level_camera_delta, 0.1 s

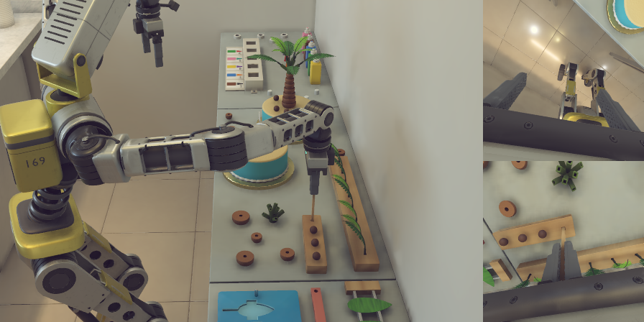R 177 872 1235, 0 100 -3, 2 3 100, 6. L -268 665 1627, 0 100 0, 41 0 -91, 110. Base. Camera 1001, -1 54 84, 100 1 0

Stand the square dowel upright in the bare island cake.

R500478501500500500501 L500500500 B500500500
